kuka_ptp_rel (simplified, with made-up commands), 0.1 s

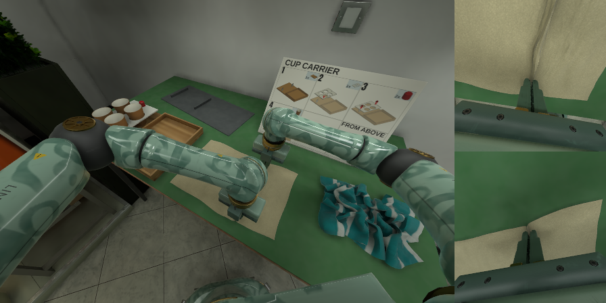R joints 69 41 -67 103 106 -116 134, 498 -206 13, 1 0 -100, -65 -76 -1, 2. L joints 96 -2 -106 105 107 -91 97, 335 -71 13, 0 0 -100, -63 -77 0, 2. Torso joints 253. Base. Head -9 49. Camera 179 -12 485, 65 -10 -75, -15 -99 0

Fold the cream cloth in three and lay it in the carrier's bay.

R: PTP_REL {A1 0.50, A2 -0.06, A3 -0.16, A4 0.20, A5 0.56, A6 -0.37, A7 0.53}
R: GRIP(2.4)
L: PTP_REL {A1 0.58, A2 0.24, A3 0.26, A4 0.52, A5 0.55, A6 -0.15, A7 0.18}
L: GRIP(0.0)
